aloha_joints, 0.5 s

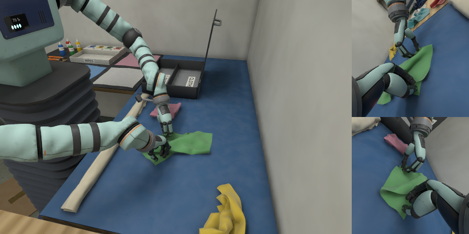R joints 42 30 -60 72 77 -43 -12, 481 -68 12, 2 3 -100, 50 87 3, 14, tips 13 28 103, 17 54 105, 4 55 105. L joints 40 31 -64 80 57 -40 17, 466 55 12, 3 -4 -100, -64 76 -5, 0, tips 13 -35 103, 17 -46 104, 3 -48 104. Torso joints 356. Base. Camera 662 -528 527, -21 79 -58, 97 25 0
[0.705, 0.541, -1.115, 1.392, 0.987, -0.705, 0.294, 0.00, 0.013, -0.035, 0.103, 0.017, -0.046, 0.104, 0.003, -0.048, 0.104, 0.725, 0.520, -1.044, 1.261, 1.347, -0.746, -0.204, 0.17, 0.013, 0.028, 0.103, 0.017, 0.054, 0.105, 0.004, 0.055, 0.105, 0.356, 0.000, 0.000, 0.000]

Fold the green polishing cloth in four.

[0.706, 0.540, -1.115, 1.392, 0.987, -0.706, 0.295, 0.00, 0.014, -0.043, 0.100, 0.017, -0.041, 0.102, 0.003, -0.045, 0.103, 0.725, 0.518, -1.045, 1.258, 1.348, -0.745, -0.207, 0.25, 0.013, 0.026, 0.104, 0.018, 0.056, 0.105, 0.004, 0.057, 0.106, 0.356, 0.000, 0.000, 0.000]
